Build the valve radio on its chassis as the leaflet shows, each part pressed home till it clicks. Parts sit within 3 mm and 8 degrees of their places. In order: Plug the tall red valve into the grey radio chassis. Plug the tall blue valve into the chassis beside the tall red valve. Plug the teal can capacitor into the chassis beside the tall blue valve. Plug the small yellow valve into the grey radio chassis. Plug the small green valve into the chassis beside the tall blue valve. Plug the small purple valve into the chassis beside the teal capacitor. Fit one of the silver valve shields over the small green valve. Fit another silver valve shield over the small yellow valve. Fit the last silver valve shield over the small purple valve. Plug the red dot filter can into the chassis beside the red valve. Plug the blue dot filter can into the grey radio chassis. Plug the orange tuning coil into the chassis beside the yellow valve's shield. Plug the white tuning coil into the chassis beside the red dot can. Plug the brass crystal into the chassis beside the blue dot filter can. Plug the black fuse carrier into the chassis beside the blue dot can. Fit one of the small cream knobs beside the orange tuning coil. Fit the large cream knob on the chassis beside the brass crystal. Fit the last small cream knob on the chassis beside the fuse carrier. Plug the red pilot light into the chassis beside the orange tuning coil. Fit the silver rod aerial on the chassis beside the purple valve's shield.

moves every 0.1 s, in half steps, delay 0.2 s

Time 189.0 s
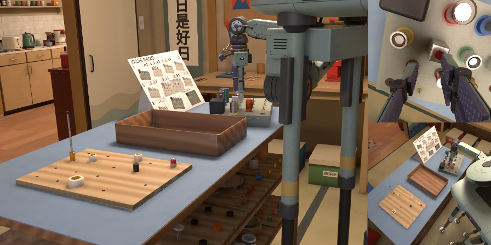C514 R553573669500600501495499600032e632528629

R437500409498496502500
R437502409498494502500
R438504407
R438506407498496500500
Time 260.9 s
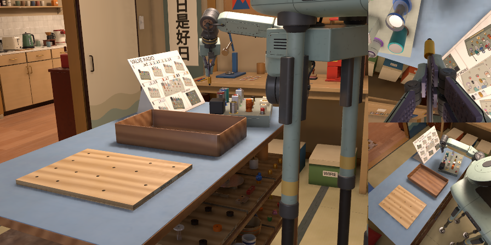C514 R528558704499587550400500499005e610523641

R568530582e520534503
R561548575e518542504
R549562559
R529564536
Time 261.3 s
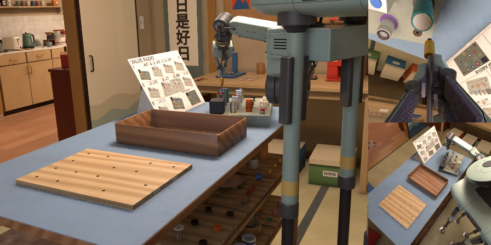C514 R542564722499587549400500499005e615529641

R512556514
R500532500
hold
R498500500
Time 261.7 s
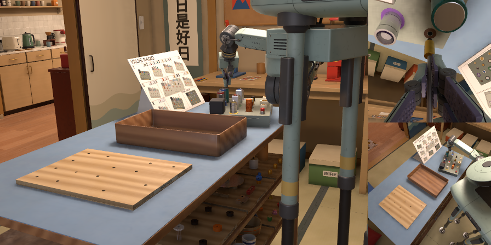C514 R548576729499587550400500499005e617536641

hold
hold
R500506500
R500514502
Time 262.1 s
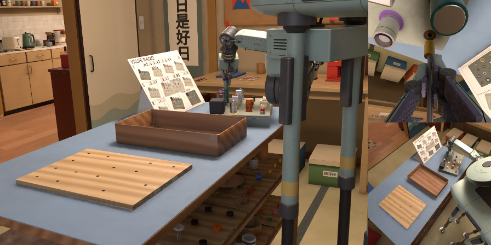C514 R548577729499587550400500499005e618537642

R499518504
R498518502
R498522500
R500524500
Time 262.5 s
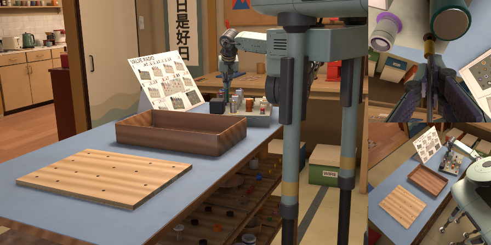C514 R547580729499587550400500499005e618538642

R500516500
hold
hold
R500504500
